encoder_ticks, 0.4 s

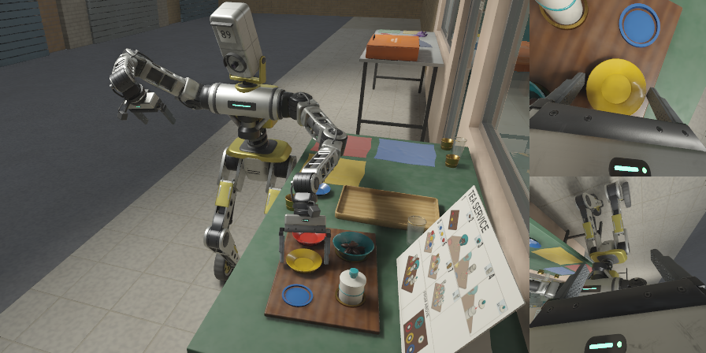R joints -46 142 52 82 153 -112 40, 369 -217 265, -57 17 -81, -10 -98 -14, 110. L joints 81 38 -80 48 -112 61 28, 682 391 35, 49 13 -86, 25 -97 0, 110. Torso joints 290. Base. Camera 1588 566 755, -85 -27 -45, -30 95 0
1530,3668,2642,2975,3790,773,2508,110,2964,2485,1140,2596,775,2739,2364,110,290,0,0,2048

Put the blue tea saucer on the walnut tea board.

1530,3668,2642,2976,3790,773,2508,110,3021,2553,1150,2724,781,2838,2404,110,290,0,0,2048
